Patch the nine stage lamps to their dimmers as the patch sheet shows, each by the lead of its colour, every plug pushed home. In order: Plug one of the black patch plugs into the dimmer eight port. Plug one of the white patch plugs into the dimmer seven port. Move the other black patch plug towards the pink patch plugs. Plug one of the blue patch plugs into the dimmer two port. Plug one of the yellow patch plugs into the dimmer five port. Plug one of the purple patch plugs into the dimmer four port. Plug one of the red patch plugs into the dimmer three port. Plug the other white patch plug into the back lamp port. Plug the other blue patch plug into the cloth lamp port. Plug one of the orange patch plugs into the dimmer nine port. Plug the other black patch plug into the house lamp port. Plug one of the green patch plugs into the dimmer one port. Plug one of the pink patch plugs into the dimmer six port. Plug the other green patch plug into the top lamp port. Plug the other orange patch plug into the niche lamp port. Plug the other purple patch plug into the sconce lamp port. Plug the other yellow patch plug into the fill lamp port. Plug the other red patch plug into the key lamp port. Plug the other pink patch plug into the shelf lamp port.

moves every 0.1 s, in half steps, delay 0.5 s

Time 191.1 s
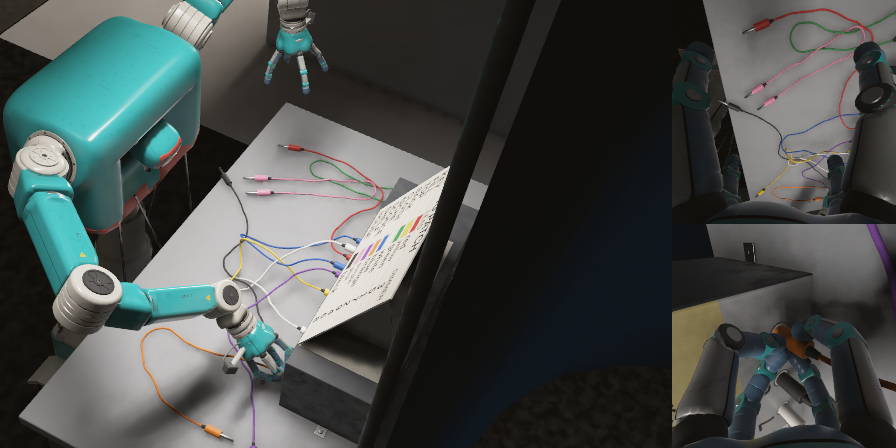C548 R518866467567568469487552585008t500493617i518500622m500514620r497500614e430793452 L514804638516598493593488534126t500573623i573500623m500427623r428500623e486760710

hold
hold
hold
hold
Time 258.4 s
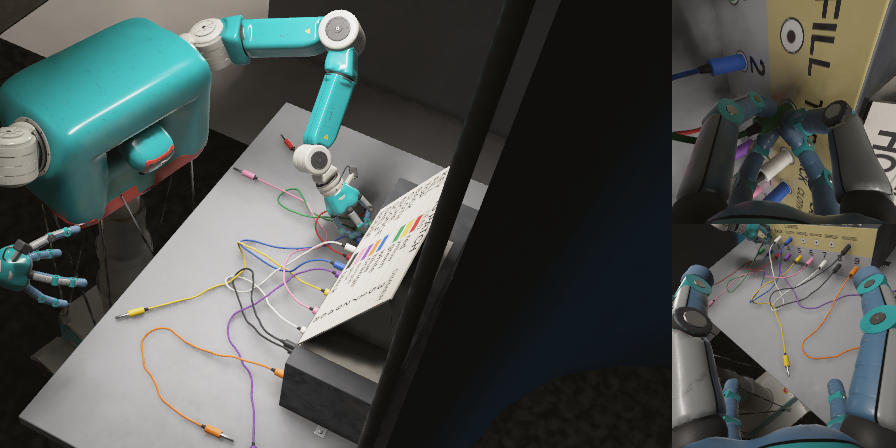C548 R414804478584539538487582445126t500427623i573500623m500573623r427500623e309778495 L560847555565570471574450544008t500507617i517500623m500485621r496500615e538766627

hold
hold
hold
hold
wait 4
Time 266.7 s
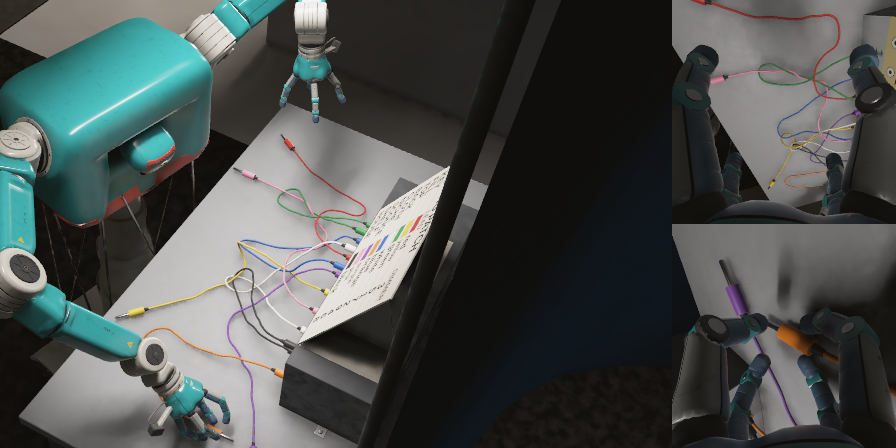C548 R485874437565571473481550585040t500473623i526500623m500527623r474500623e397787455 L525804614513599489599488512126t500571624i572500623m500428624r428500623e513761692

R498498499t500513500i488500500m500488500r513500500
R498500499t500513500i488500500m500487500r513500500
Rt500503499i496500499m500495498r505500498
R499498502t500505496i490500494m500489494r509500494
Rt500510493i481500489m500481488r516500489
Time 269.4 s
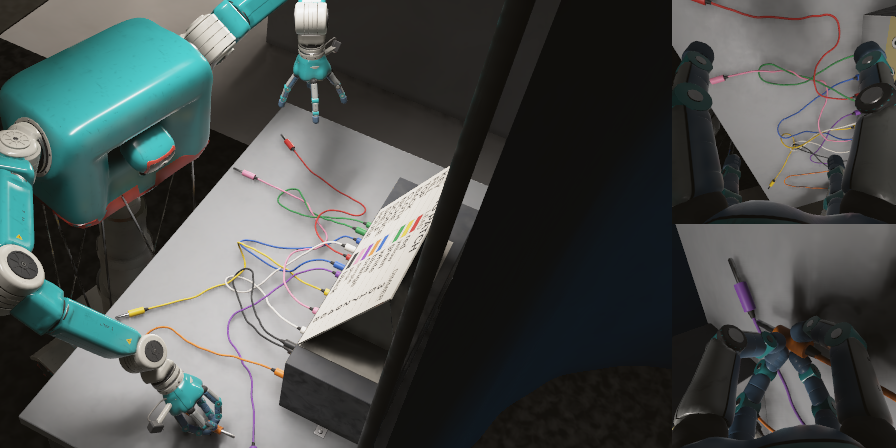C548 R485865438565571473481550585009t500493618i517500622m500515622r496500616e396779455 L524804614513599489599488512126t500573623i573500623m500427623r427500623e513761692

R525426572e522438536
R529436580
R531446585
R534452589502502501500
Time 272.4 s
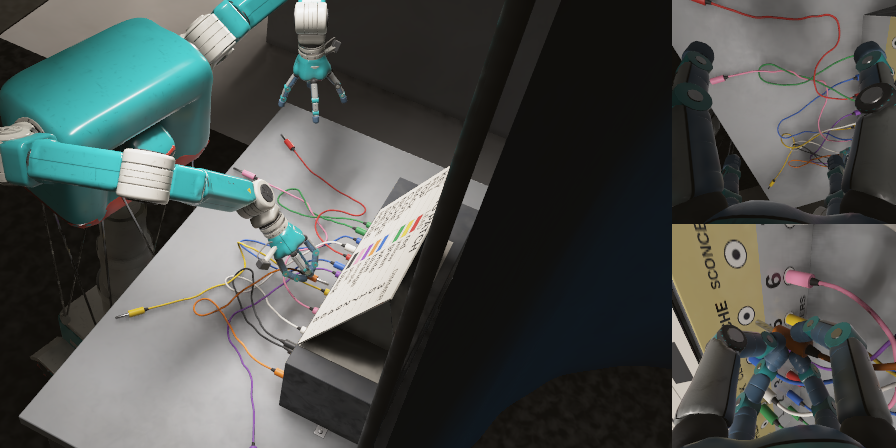C548 R529848519563572471484549586009t500493618i517500622m500515622r496500616e447766504 L524804614513599489599488512126t500573623i573500623m500427623r427500623e513761692

R506496496
R508496497
R508496497
hold
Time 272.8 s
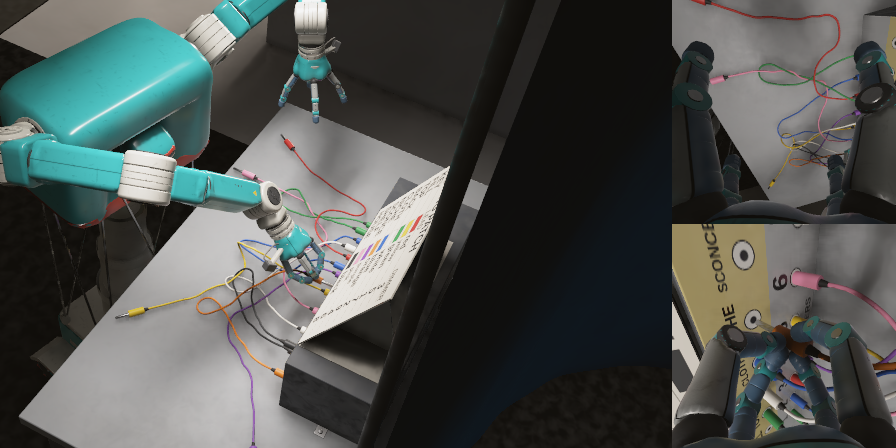C548 R533848518562573471483548586009t500493618i517500622m500515622r496500616e448768504 L525804614513599489599488512126t500573623i573500623m500427623r427500623e513761692

hold
hold
hold
hold
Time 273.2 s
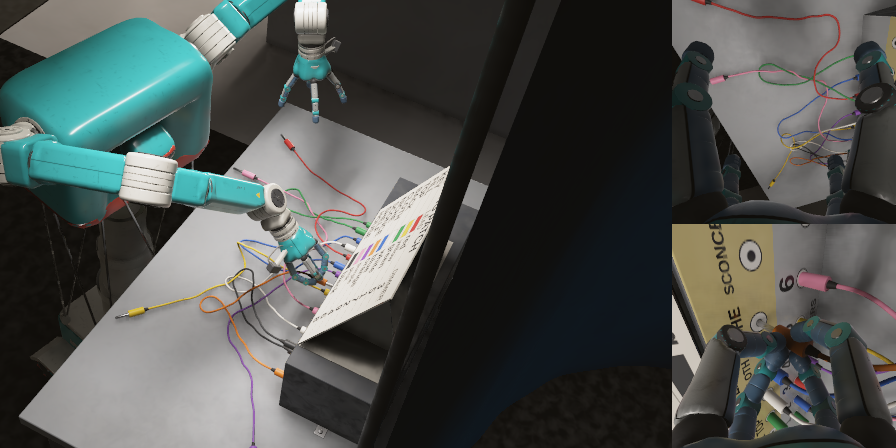C548 R535848517562573471483548586009t500493618i517500622m500515622r496500616e448769505 L524804614513599489599488512126t500573623i573500623m500427623r427500623e513761692

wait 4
R506496496t500509494i474500483m500475483r511500492
R515496491t500510493i472500481m500473481r514500490
R520498489t500511493i471500480m500472481
R527496483r514500490
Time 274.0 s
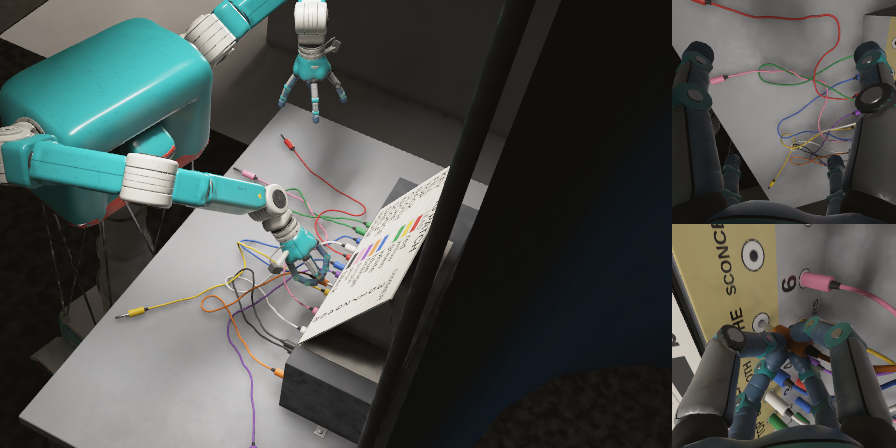C548 R535848517562573471483548586009t500493618i517500622m500515622r496500616e448769505 L524804614513599489599488512126t500573623i573500623m500427623r427500623e513761692

R527498483
R529496482
R527498483
R521496487
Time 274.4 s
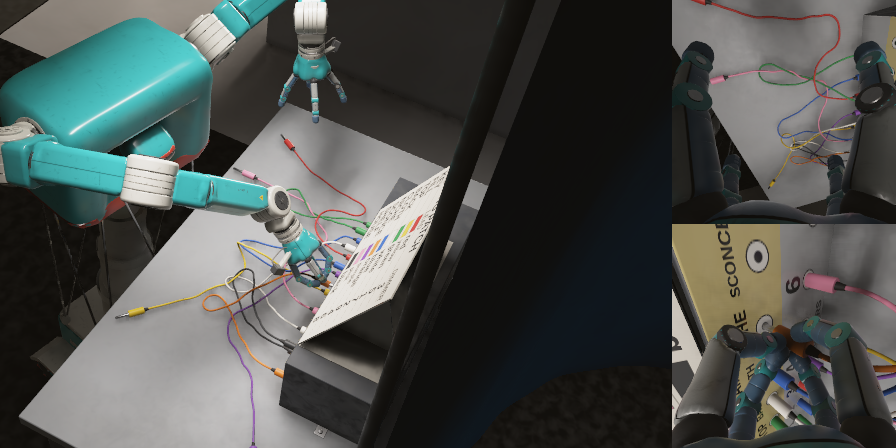C548 R538848515562573471483548586009t500493618i517500622m500515621r497500616e449771505 L524804615513599489599488512126t500573623i573500623m500427623r427500623e513761692

Re502502510
hold
hold
hold
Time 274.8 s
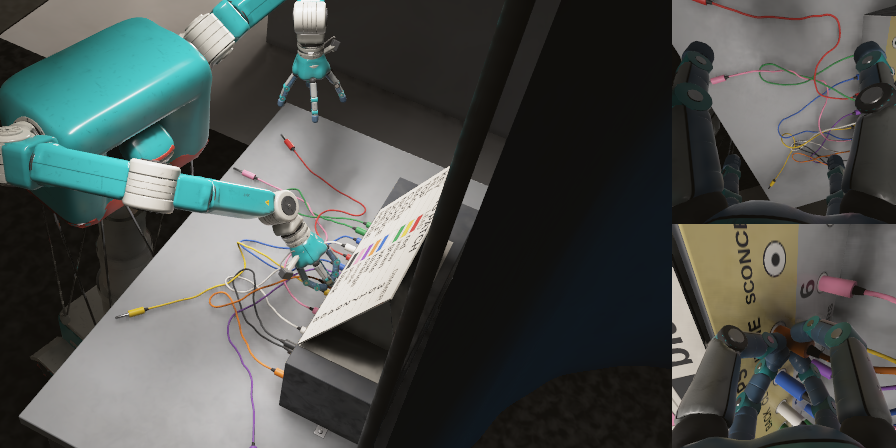C548 R541848514561574472482548586008t500493618i517500622m500515621r497500615e450774505 L524804615513598489599488512126t500573623i573500623m500427623r427500623e513761692

hold
hold
hold
hold
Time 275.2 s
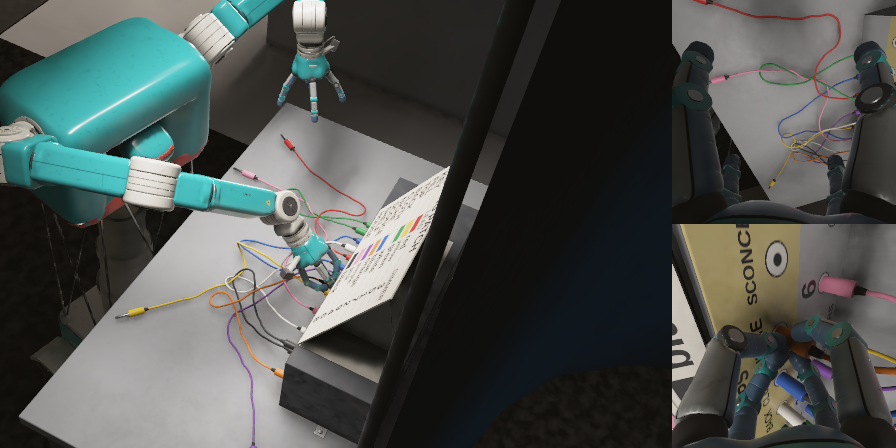C548 R541848514561574472482547586008t500493618i517500622m500515621r497500615e450774506 L524804615513598489599488512126t500573623i573500623m500427623r427500623e513762692

hold
hold
hold
hold
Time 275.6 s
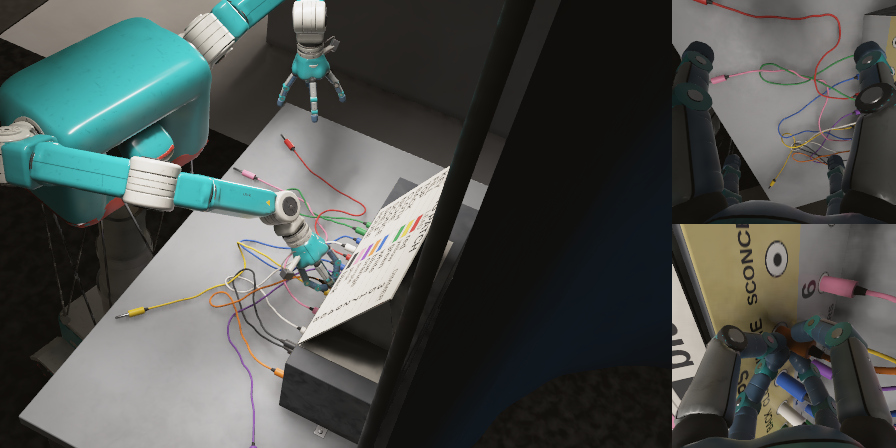C548 R541848514561574472482547586008t500493618i517500622m500515621r497500615e450774506 L524804615513598489599488512126t500573623i573500623m500427623r427500623e513761692

hold
hold
hold
hold
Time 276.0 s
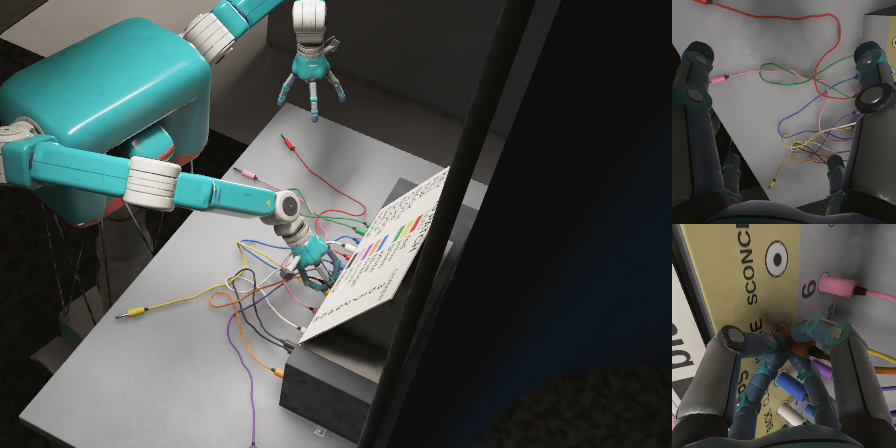C548 R541848514561574472482547586008t500493618i517500622m500515621r497500615e450774506 L524804615513598489599488512126t500573623i573500623m500427623r427500623e513761692

hold
hold
hold
hold
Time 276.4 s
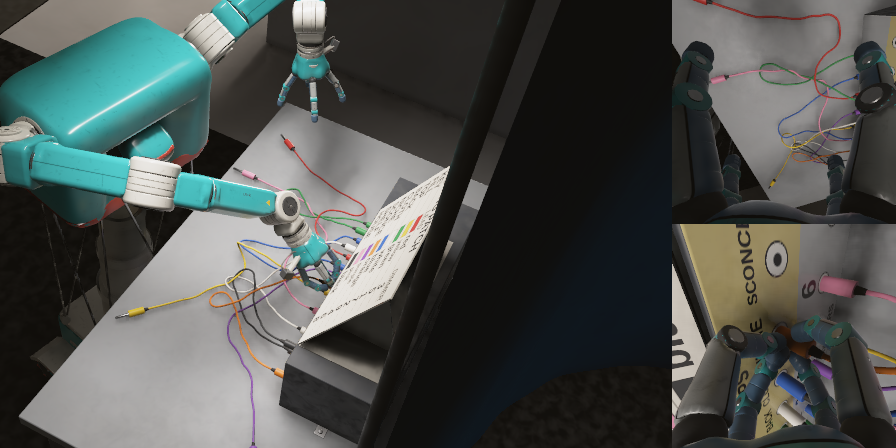C548 R541848514561574472482547586008t500493618i517500622m500515621r497500615e450774506 L524804615513598489599488512126t500573623i573500623m500427623r427500623e513761692

hold
hold
hold
hold
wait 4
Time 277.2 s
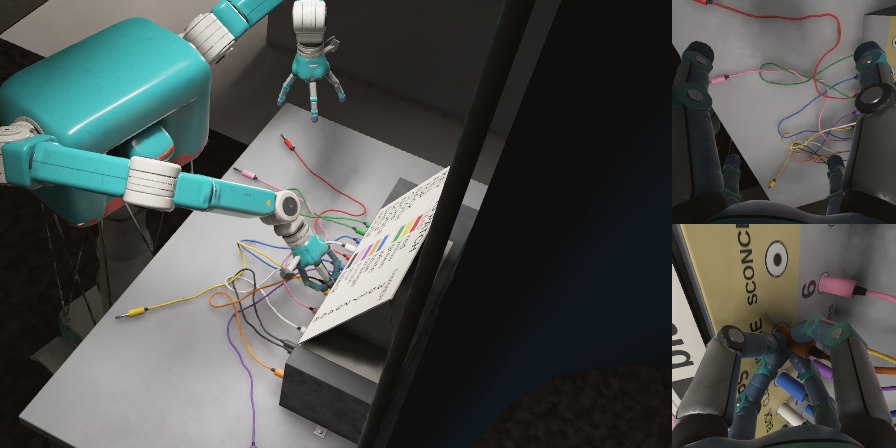C548 R541848514561574472482547586008t500493618i517500622m500515621r497500615e450774506 L524804615513598489599488512126t500573623i573500623m500427623r427500623e513761692

hold
hold
hold
hold
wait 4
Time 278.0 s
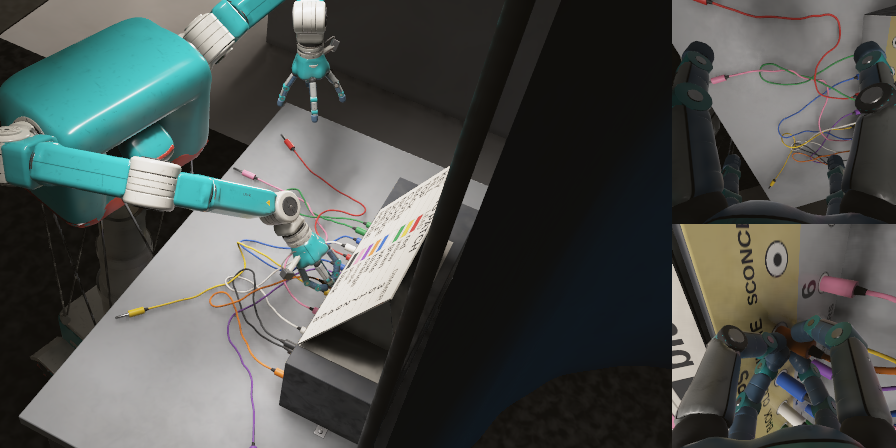C548 R541848514561574472482547586008t500493618i517500622m500515621r497500615e450774506 L524804615513598489599488512126t500573623i573500623m500427623r427500623e513761692

hold
hold
hold
hold
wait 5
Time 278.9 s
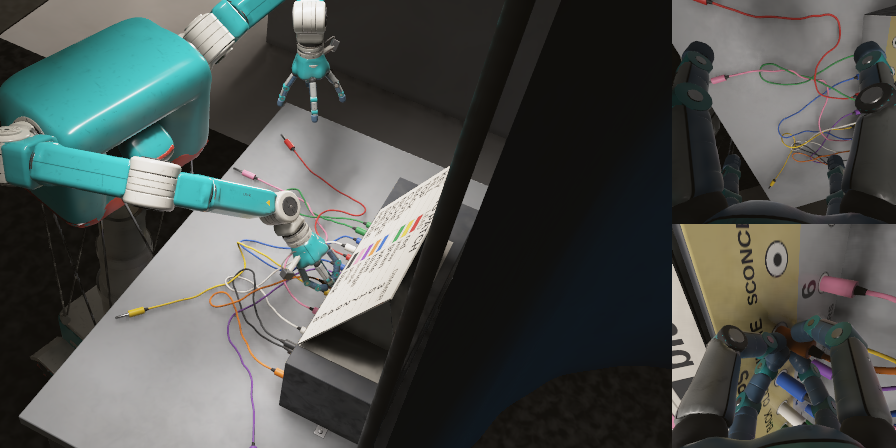C548 R541848514561574472482547586008t500493618i517500622m500515621r497500615e450774506 L524804615513598489599488512126t500573623i573500623m500427623r427500623e513761692

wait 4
R508496492t500509493i472500481m500474482r512500491
R500496496t500501498i482500490m500484490r502500498
R494492499t500488503i499500498m500501499r486500505
R488484502t500481505i509500501m500511501r477500507
R476468509i510500501m500512502r478500507
R462454516i510500502m500512502
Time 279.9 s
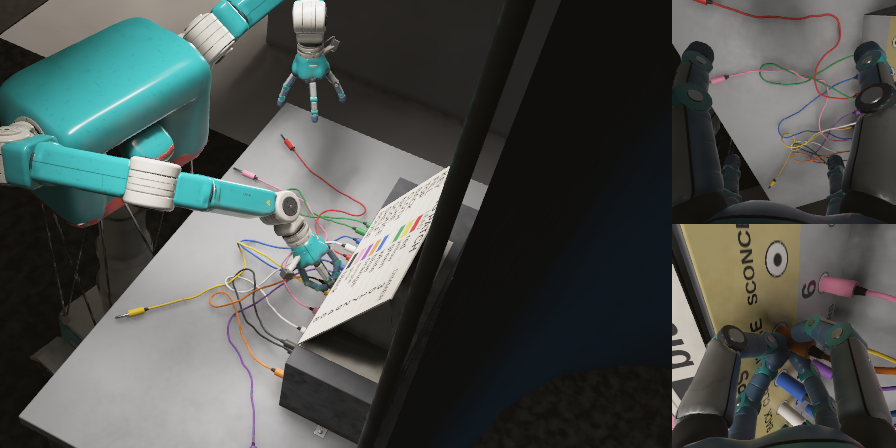C548 R541848514561574472482547586008t500493618i517500622m500515621r497500615e450773506 L524804615513598489599488512126t500573623i573500623m500427623r427500623e513762692

R450440515i505500501m500505501
R444436508i501500500m500501500
R461456505
hold
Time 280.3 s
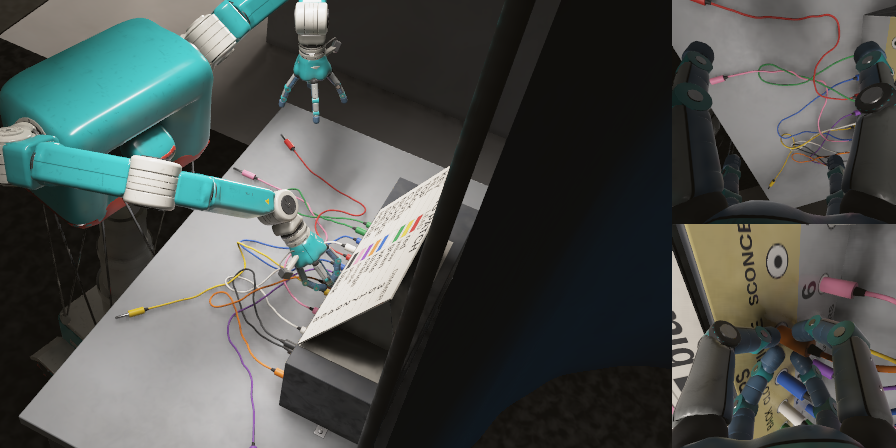C548 R539845514562573471483548586033t500477622i523500622m500523622r480500622e448769505 L525804614513599489599488511126t500573623i573500623m500427623r427500623e513762692

Rm500499500
hold
hold
hold
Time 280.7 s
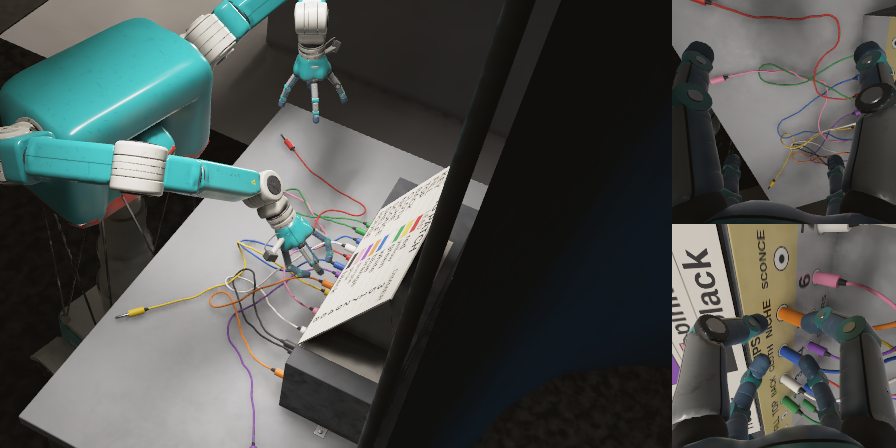C548 R529834516562573471483548586041t500473623i527500623m500528623r474500623e442757502 L524804614513599489599488511126t500573623i573500623m500427623r427500623e513761692

B500500505
B500500518
R499496502 B500500536
R498494506 L496496505 B500501551
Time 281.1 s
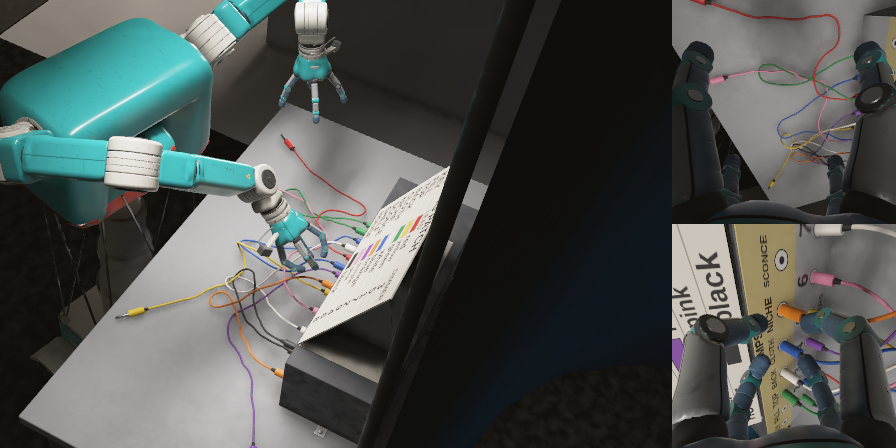C548 R529834517562573471483548586040t500473623i527500623m500527623r473500623e442757502 L524804614513599489599488511126t500573623i573500623m500427623r427500623e513761692

L498498506 B500503558
R502498501 B501504559
B501505551
B501507536
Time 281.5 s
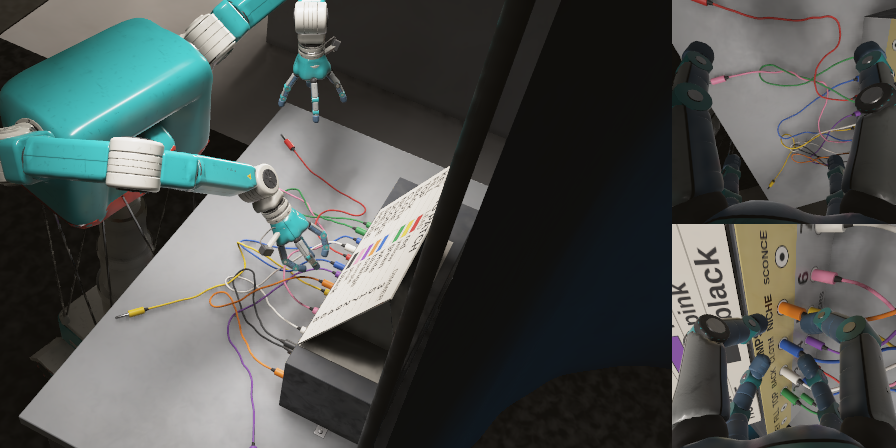C548 R531834520563573473480548586040t500473623i527500623m500527623r473500623e446757503 L524804617513599490598488515126t500573623i573500623m500427623r427500623e507761696

B500509516
L501496498
R497496497 L499496497
hold
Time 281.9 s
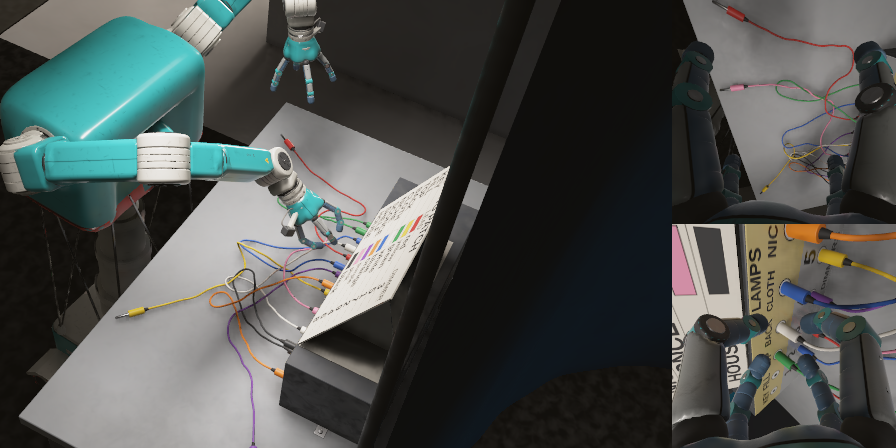C548 R540834540566573484466548581040t500473623i527500623m500527623r473500623e460757509 L517804635515599492594488531126t500573623i573500623m500427623r427500623e488762709

hold
hold
R467472475 B500500500
R437448449
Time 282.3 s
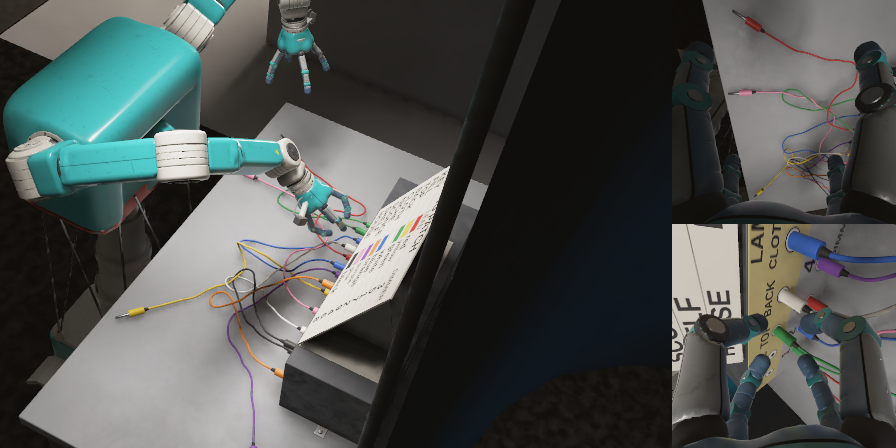C548 R543834545567573487463548579040t500473623i527500623m500527623r473500623e462757509 L515804638515599492593488535126t500573623i573500623m500427623r427500623e485762711

R431444433500502500500
R439456425501504503500e445450437
R449466421502512505500
R454474415505524509500
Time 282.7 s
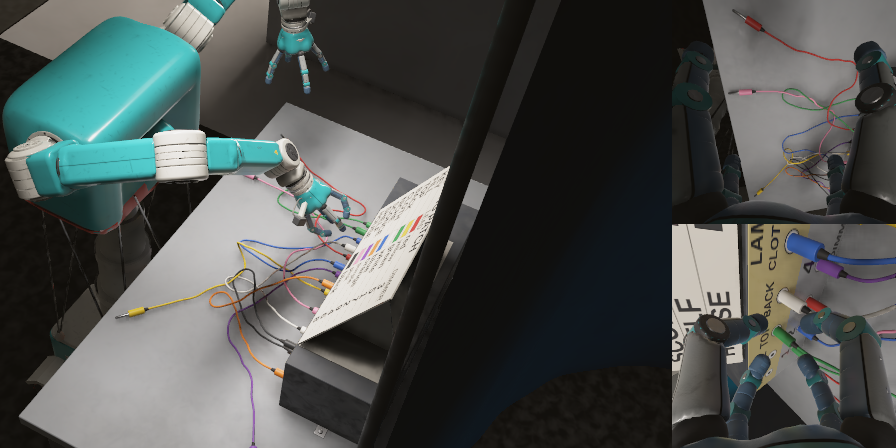C548 R540832543567573487463548579040t500473623i527500623m500527623r473500623e460754507 L515805639515599492593488535126t500573623i573500623m500427623r427500623e485762711

R458484410504530511500
R461488409504532511500e462486462
R466494411505534509500e467490466
R469498410503534508500e472496468
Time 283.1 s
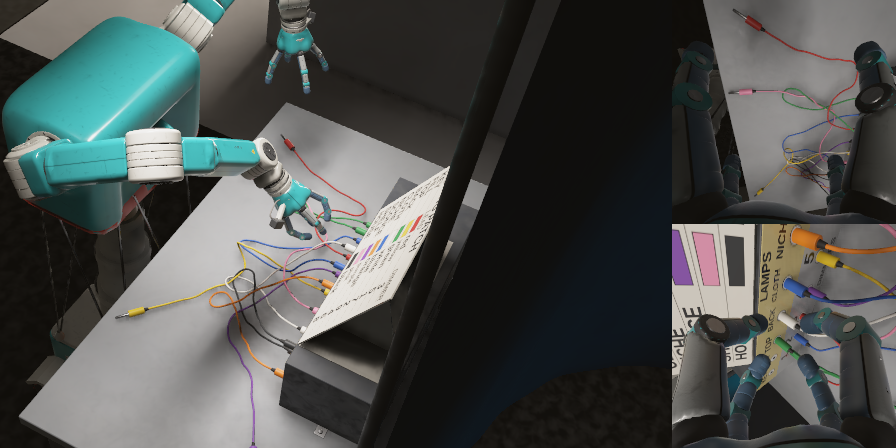C548 R526823527565574485466547581040t500473623i527500623m500527623r473500623e448743493 L515804639515599492593488535126t500573623i573500623m500427623r427500623e485761711

R472504409501536507500e478502471
R474508410501538507500e483506475
R477512412499538506500e488510477
R479516412498538504500e493512482
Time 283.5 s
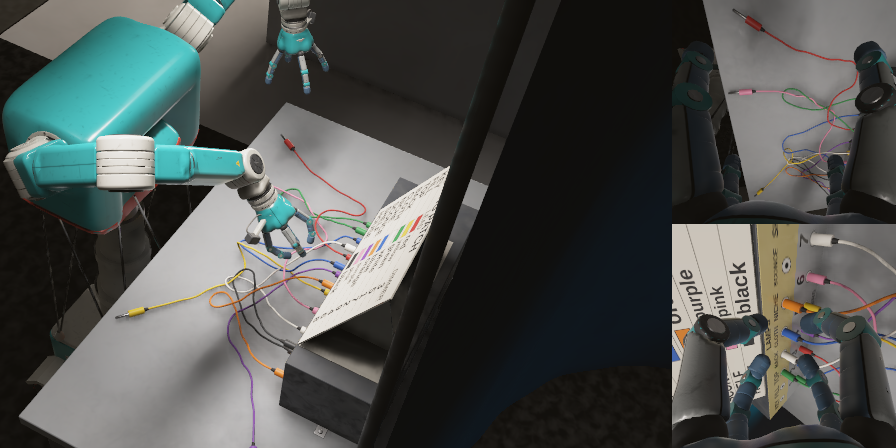C548 R518821508555579474483541589040t500473623i527500623m500527623r473500623e440740484 L515804638515599492593488535126t500573623i573500623m500427623r427500623e485761711

R482520411497538503500
R484524412495538502500
R486530416494538499500e507538473
R488534416493538497500e512544472
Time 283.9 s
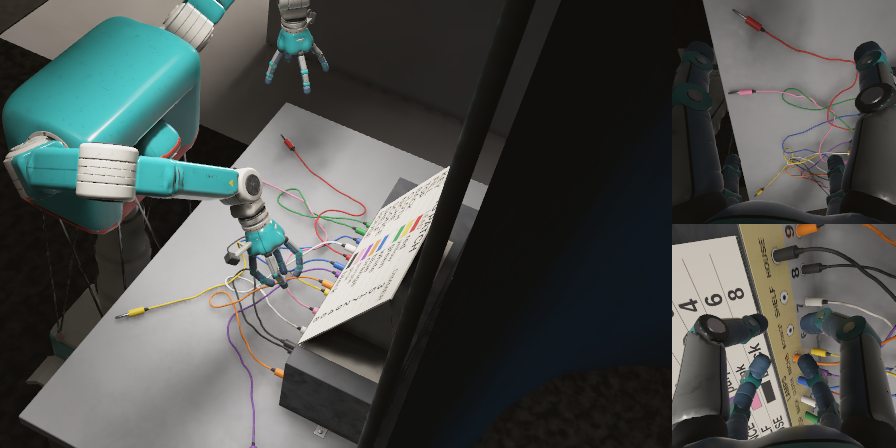C548 R511823488542582461506540591040t500473623i527500623m500527623r473500623e436741478 L515804638515599492593488535126t500573623i573500623m500427623r427500623e485762711

R490540417491538496500e516550474
R493546421489538495500e520556478
R497554427489536495500
R499562432487534494500
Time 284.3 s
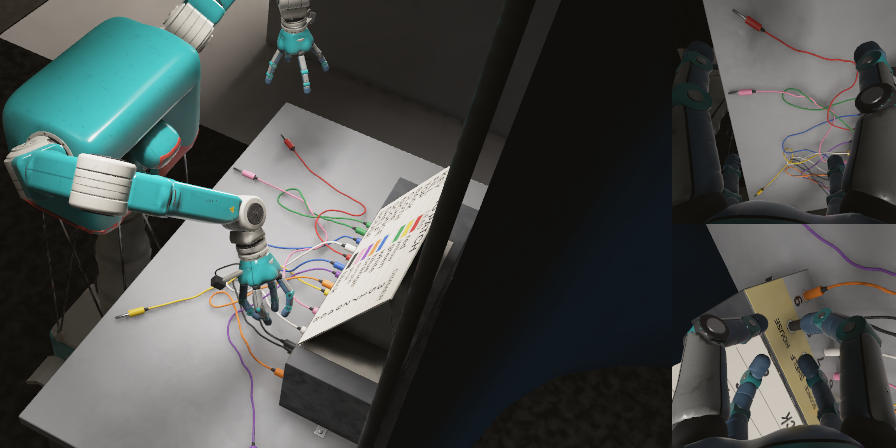C548 R508828471530581450528543586040t500473623i527500623m500527623r473500623e436747473 L515804638515599492593488535126t500573623i573500623m500427623r427500623e485762711

R504570441487530494500e534572497
R508572451490524493500e529582493
R506564466493514495500
R506550481
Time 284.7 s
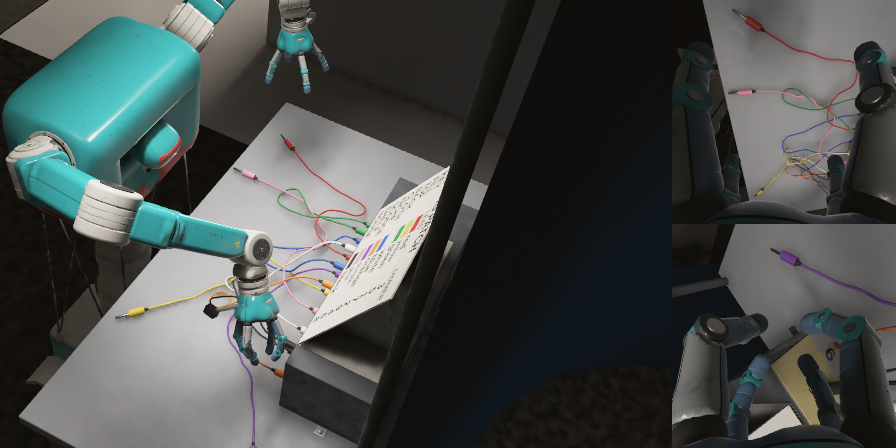C548 R505838453516577438552547572040t500473623i527500623m500527623r473500623e440758469 L515804638515599492593488535126t500573623i573500623m500427623r427500623e485761711

R503526493
hold
hold
hold
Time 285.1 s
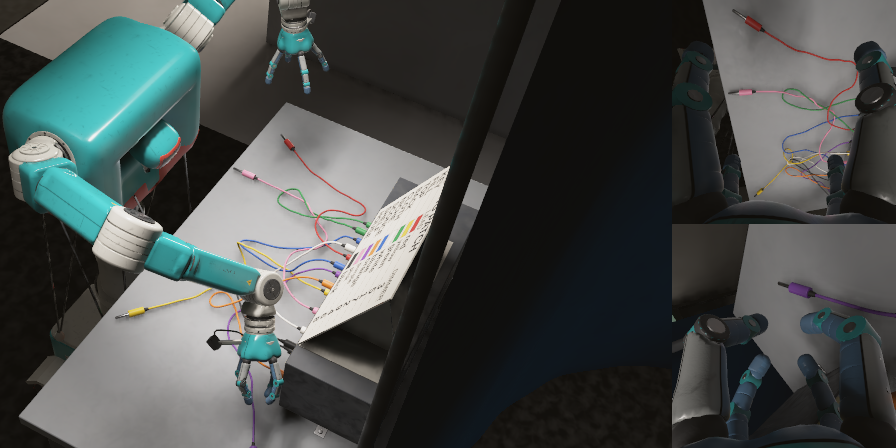C548 R506855440505571430567550555040t500473623i527500623m500527623r473500623e447774468 L515804638515599492593488535126t500573623i573500623m500427623r427500623e485761711

R498512469
R498528438
R498546434
R500554450
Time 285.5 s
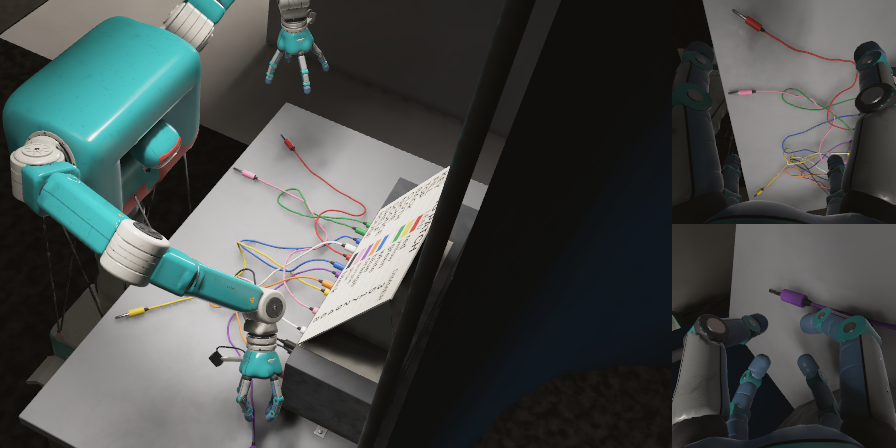C548 R507859439505571429567550555040t500473623i527500623m500527623r473500623e448777468 L515804638515599492593488535126t500573623i573500623m500427623r427500623e485761711

R499550471
R498536484
R498518495
hold
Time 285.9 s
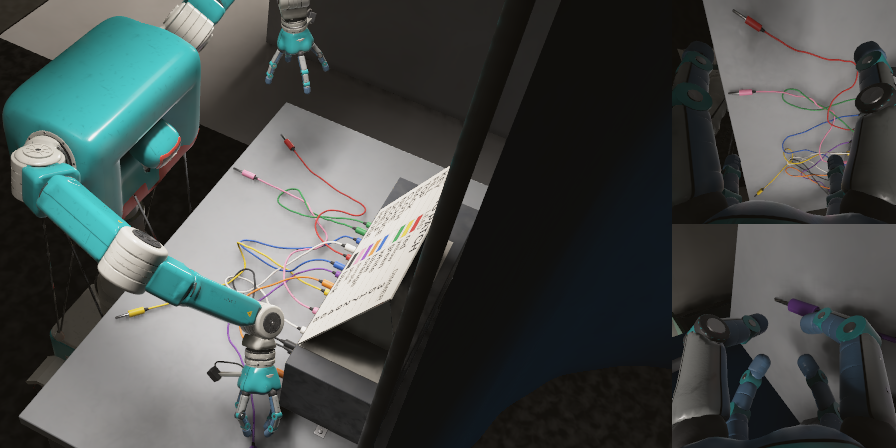C548 R507867427505571430567550555040t500473623i527500623m500527623r473500623e447783466 L515804638515599493593488535126t500573623i573500623m500427623r427500623e485761711

Ri501500501
hold
Ri502500501
Rm500502500
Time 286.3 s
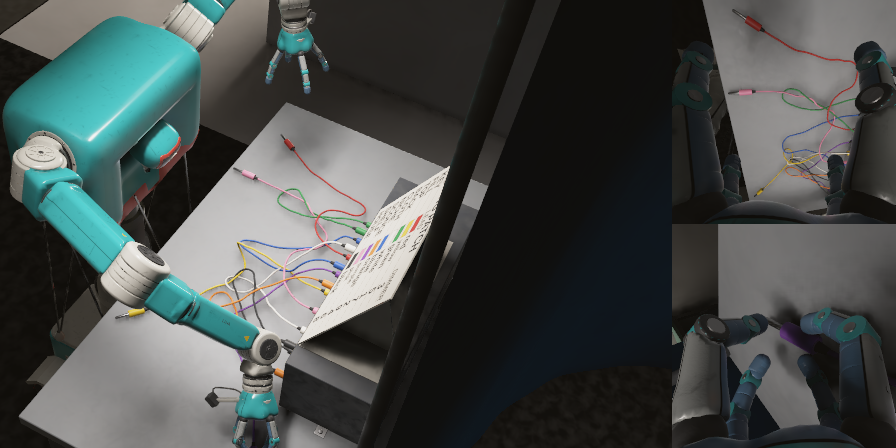C548 R507873424505571429567550555039t500473623i526500622m500526623r473500623e447791466 L515804638515599492593488535126t500573623i573500623m500427623r427500623e485761711

R497498503i503500501
R493498506500498500500
Ri504500501m500502501e502492501
Ri504500502m500502501
Ri505500502m500502501
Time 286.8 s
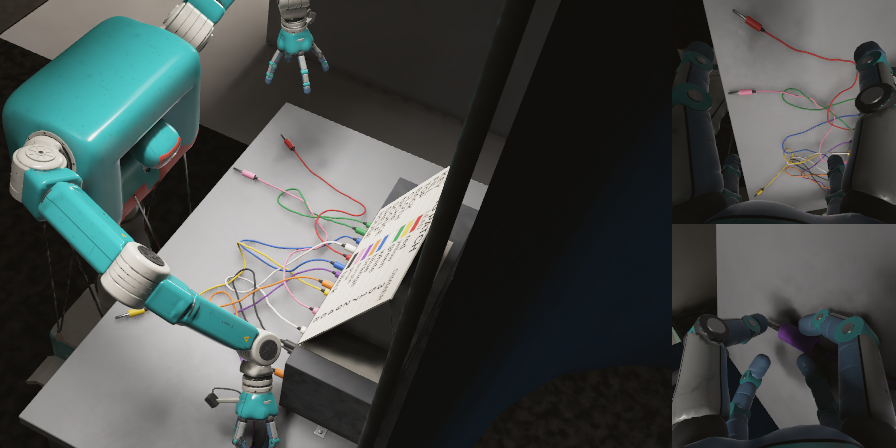C548 R507874424505571429567550555039t500473623i525500623m500526623r473500623e447791466 L515804639515599492593488535126t500573623i573500623m500427623r427500623e485761711

hold
Rt500504500i498500501m500497501r504500500
Rt500512500i489500500m500489500r512500500
R500500500i488500500m500488500r512500500
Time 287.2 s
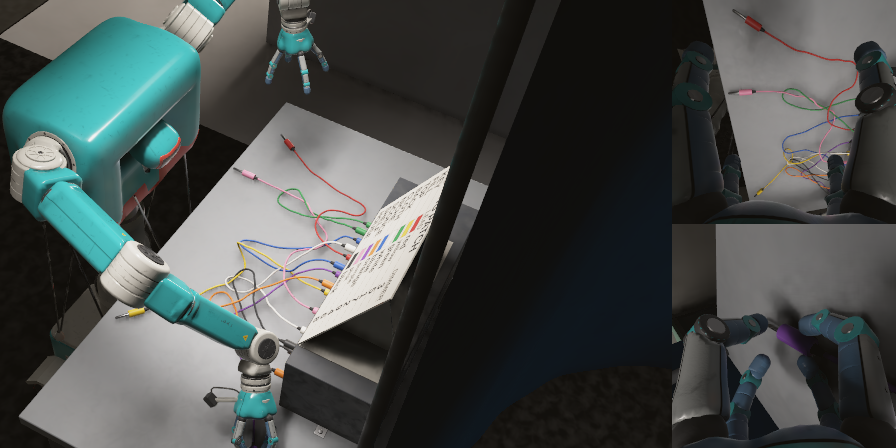C548 R506873425506571429566550556040t500473623i525500623m500526623r473500623e448789466 L515804639515599492593488535126t500573623i573500623m500427623r427500623e485762711

R500500500t500511500i489500499m500488499r512500500
R500498500t500503498i493500496m500493496r506500497
Rt500506495i485500491m500485491r511500492
Rt500510492i477500485m500477485r517500487
Rt500511493i476500485m500476485r516500489
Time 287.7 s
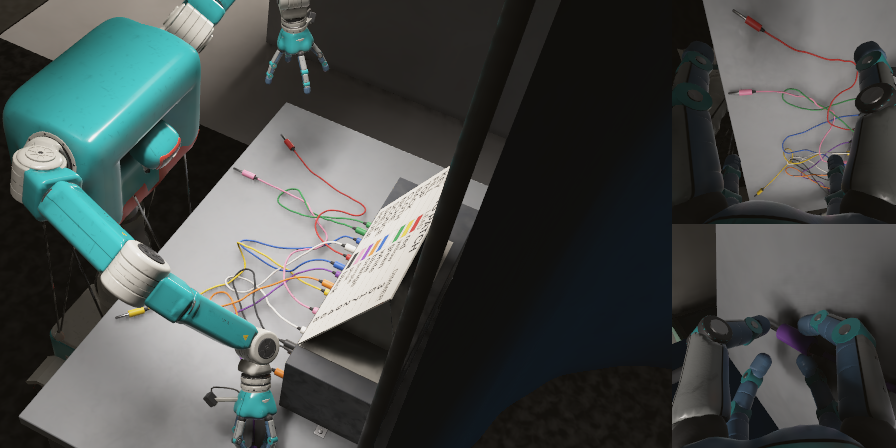C548 R506874425506571430566550556024t500483623i519500624m500519624r481500624e448790466 L515804638515599492593488535126t500573623i573500623m500427623r427500623e485762711

Rt500507496r510500494
Rt500505497
Rr508500495
hold
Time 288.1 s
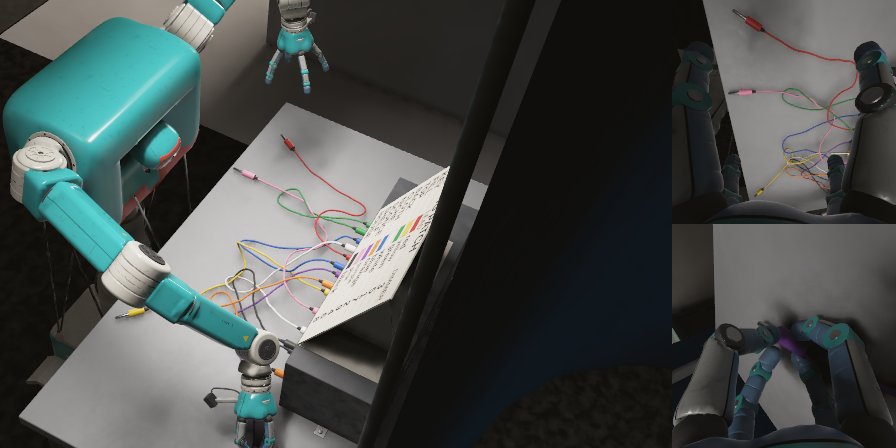C548 R506874425506571430566550556012t500491619i516500623m500517622r494500617e448790466 L515804638515599492593488535126t500573623i573500623m500427623r427500623e485762711

hold
hold
hold
hold
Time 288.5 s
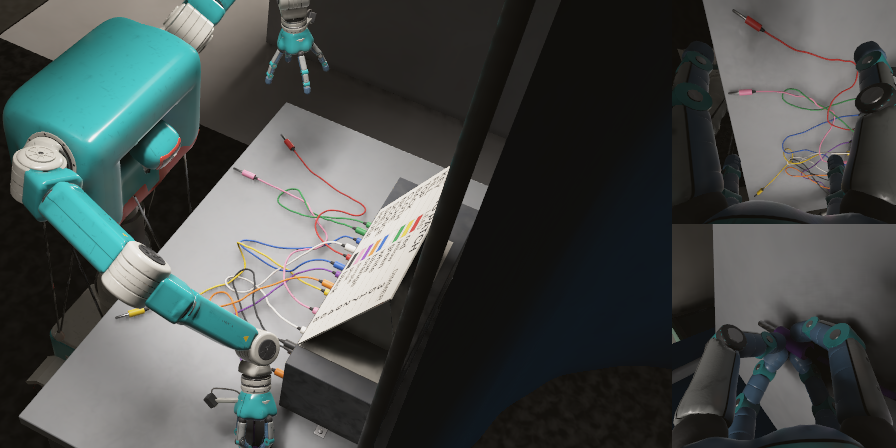C548 R506874425506571430566550556010t500493618i516500623m500516622r495500616e448790466 L515804638515599492593488535126t500573623i573500623m500427623r427500623e485762711

hold
hold
hold
hold
R498472504
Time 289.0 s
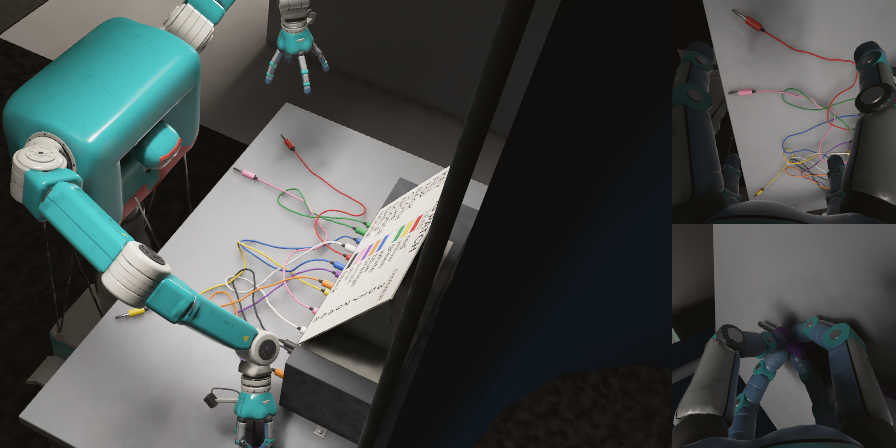C548 R506874425506571430566550556010t500493618i516500623m500516622r495500616e448790466 L515804638515599492593488535126t500573623i573500623m500427623r427500623e485762711

R498444506
R499418513
R499406523500498500500
R500402539500492500500e479424498
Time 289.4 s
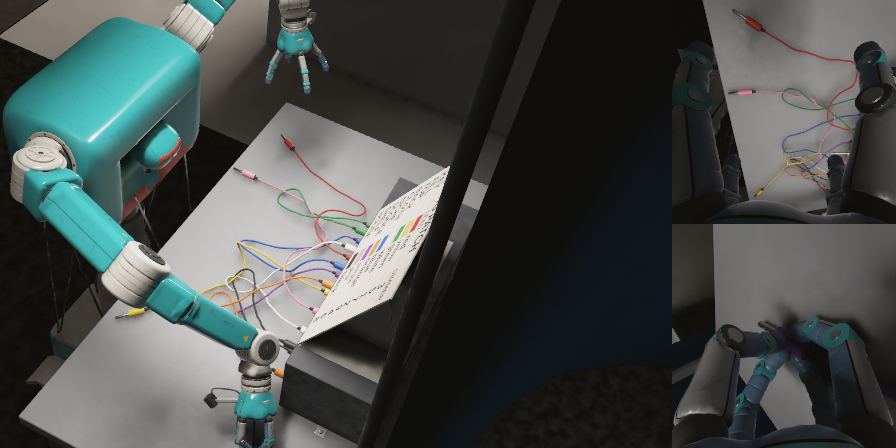C548 R506874425506571430566550556010t500493618i516500623m500516622r495500616e448790466 L515804638515599492593488535126t500573623i573500623m500427623r427500623e485762711

R500406550500482500500e478420501
R500414561500476500500
R499422572497472501500
R503432580497468501500
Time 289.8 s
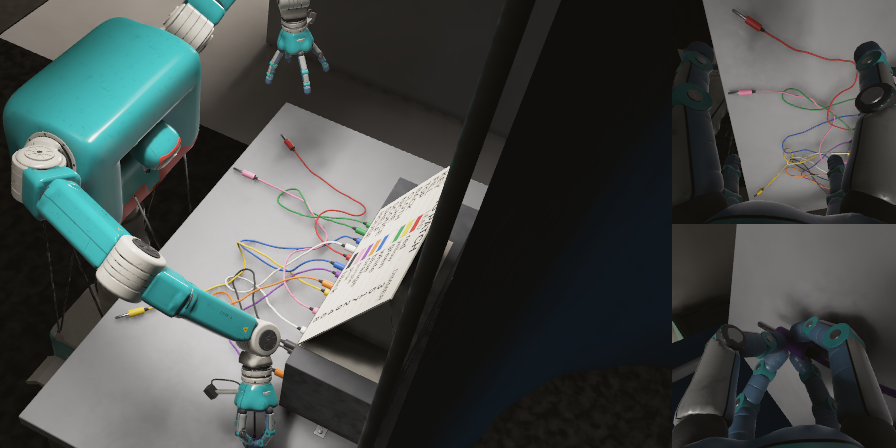C548 R506862427506571429566550556010t500493618i516500623m500516622r495500616e444779465 L515804638515599492593488535126t500573623i573500623m500427623r427500623e485762711

R503442584500466500500
R504452587500466500500
R504460591498464499500e491462516
R505468594498462499500e497468518
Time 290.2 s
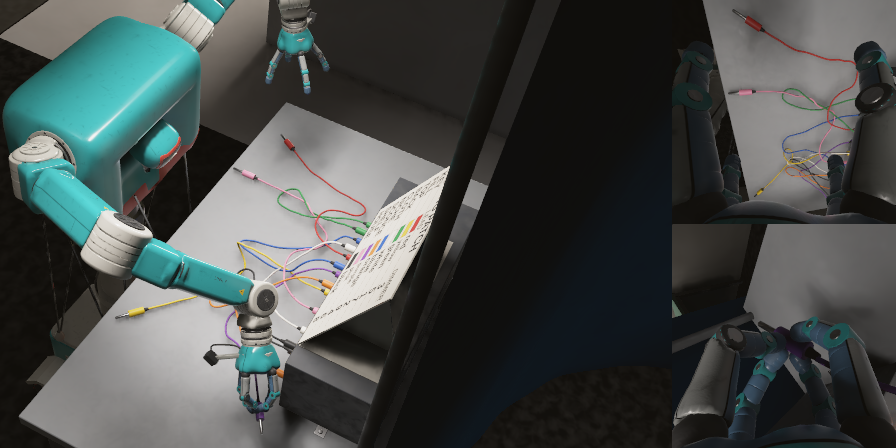C548 R507843438516571431558550564010t500493618i516500623m500516622r495500616e439763465 L515804638515599493593488535126t500573623i573500623m500427623r427500623e485761711

R507476595500462500500e501476518
R510486594500464500500
R510494594500464500500
R513504595500462500500
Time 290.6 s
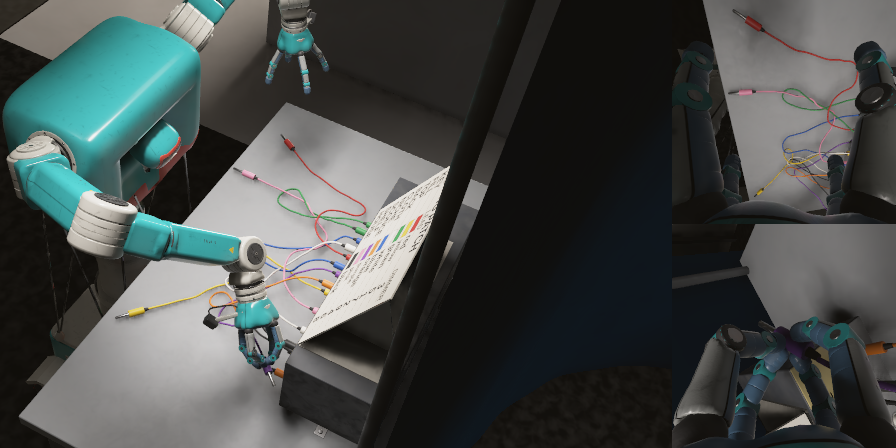C548 R509831460536570438537551578010t500493618i516500623m500516622r495500616e435754467 L515804638515599493593488535126t500573623i573500623m500427623r427500623e485761711

R516512594499462497500
R520526589499462497500
R526540581500466500500e541524526
R529556563500478500500e548536530
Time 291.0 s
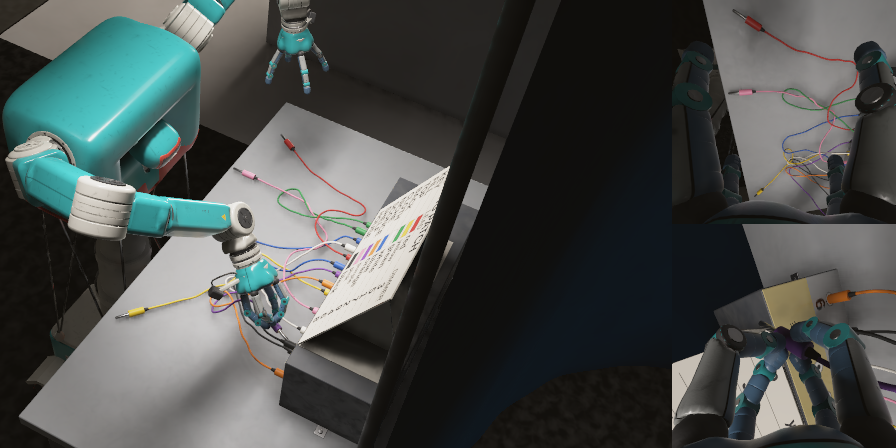C548 R512829480551569450514551585010t500493618i516500623m500516622r495500616e437750471 L515804638515599492593488535126t500573623i573500623m500427623r427500623e485761711

R531564544501490498500
R527558523
R519542506500498500500
R509522500
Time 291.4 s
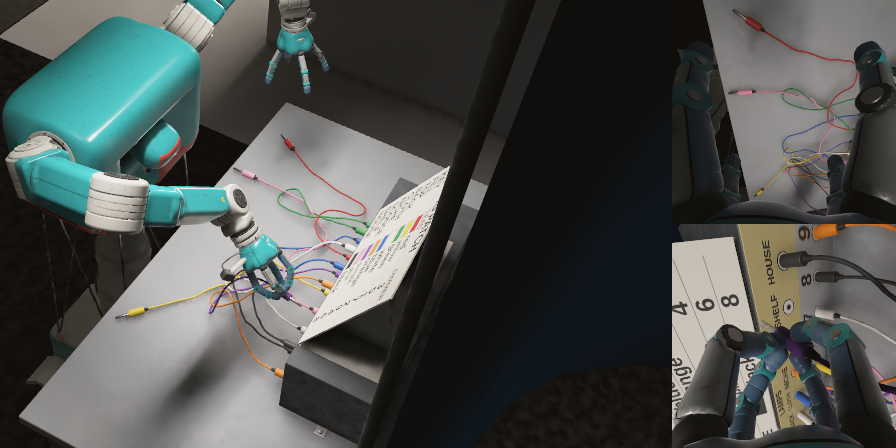C548 R517834500564569465491551585010t500493618i516500623m500516622r495500616e444754476 L515804638515599492593488535126t500573623i573500623m500427623r427500623e485762711

hold
hold
hold
hold
